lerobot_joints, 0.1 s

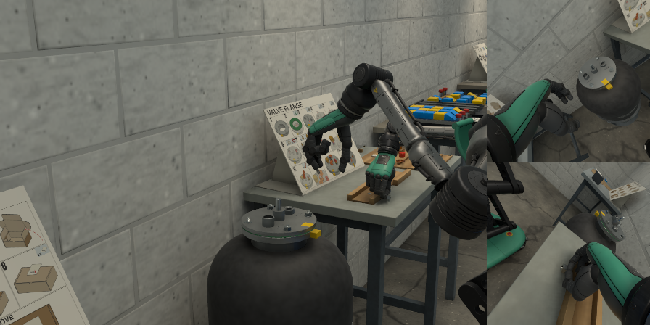R joints 65 35 -63 83 -83 76 114, 494 -74 -4, 0 0 -100, -23 97 0, 0, tips 17 40 106, 19 51 108, 7 44 69, -10 41 61, -22 40 55. L joints 136 114 -97 137 81 -91 31, 339 399 231, 0 -1 -100, -99 -17 1, 44, tips 15 -17 125, 24 -76 125, 6 -77 125, -10 -40 66, -22 -39 60. Torso joints 250. Base. Camera -418 1382 567, 70 -67 -26, -69 -72 -3
{"right_j1.pos": 64.6, "right_j2.pos": 35.0, "right_j3.pos": -63.1, "right_j4.pos": 82.6, "right_j5.pos": -83.0, "right_j6.pos": 76.4, "right_j7.pos": 114.0, "right_grip.pos": 0, "right_thumb_x.pos": 17.5, "right_thumb_y.pos": 39.7, "right_thumb_z.pos": 106.0, "right_index_x.pos": 19.2, "right_index_y.pos": 50.9, "right_index_z.pos": 107.5, "right_middle_x.pos": 6.7, "right_middle_y.pos": 44.2, "right_middle_z.pos": 68.9, "right_ring_x.pos": -9.6, "right_ring_y.pos": 40.8, "right_ring_z.pos": 61.4, "right_little_x.pos": -21.6, "right_little_y.pos": 40.0, "right_little_z.pos": 55.5, "left_j1.pos": 136.4, "left_j2.pos": 113.8, "left_j3.pos": -96.7, "left_j4.pos": 137.0, "left_j5.pos": 81.3, "left_j6.pos": -90.6, "left_j7.pos": 31.4, "left_grip.pos": 46, "left_thumb_x.pos": 15.1, "left_thumb_y.pos": -17.2, "left_thumb_z.pos": 124.5, "left_index_x.pos": 23.8, "left_index_y.pos": -76.1, "left_index_z.pos": 125.4, "left_middle_x.pos": 6.4, "left_middle_y.pos": -76.7, "left_middle_z.pos": 125.4, "left_ring_x.pos": -9.6, "left_ring_y.pos": -40.4, "left_ring_z.pos": 66.4, "left_little_x.pos": -21.7, "left_little_y.pos": -39.5, "left_little_z.pos": 59.6, "t1.pos": 250.4, "forward.pos": 0.0, "left.pos": 0.0, "turn_left.pos": 0.0}

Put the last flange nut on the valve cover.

{"right_j1.pos": 64.3, "right_j2.pos": 35.8, "right_j3.pos": -63.0, "right_j4.pos": 84.0, "right_j5.pos": -83.0, "right_j6.pos": 76.3, "right_j7.pos": 114.6, "right_grip.pos": 0, "right_thumb_x.pos": 17.7, "right_thumb_y.pos": 42.0, "right_thumb_z.pos": 104.8, "right_index_x.pos": 20.0, "right_index_y.pos": 49.2, "right_index_z.pos": 106.1, "right_middle_x.pos": 6.6, "right_middle_y.pos": 44.1, "right_middle_z.pos": 68.5, "right_ring_x.pos": -9.7, "right_ring_y.pos": 41.2, "right_ring_z.pos": 61.3, "right_little_x.pos": -21.3, "right_little_y.pos": 40.2, "right_little_z.pos": 55.2, "left_j1.pos": 136.4, "left_j2.pos": 113.8, "left_j3.pos": -96.7, "left_j4.pos": 137.0, "left_j5.pos": 81.3, "left_j6.pos": -90.6, "left_j7.pos": 31.4, "left_grip.pos": 46, "left_thumb_x.pos": 15.1, "left_thumb_y.pos": -17.3, "left_thumb_z.pos": 124.5, "left_index_x.pos": 23.8, "left_index_y.pos": -76.1, "left_index_z.pos": 125.4, "left_middle_x.pos": 6.4, "left_middle_y.pos": -76.7, "left_middle_z.pos": 125.4, "left_ring_x.pos": -9.6, "left_ring_y.pos": -40.4, "left_ring_z.pos": 66.5, "left_little_x.pos": -21.3, "left_little_y.pos": -39.5, "left_little_z.pos": 58.9, "t1.pos": 250.4, "forward.pos": 0.0, "left.pos": -0.1, "turn_left.pos": 0.0}
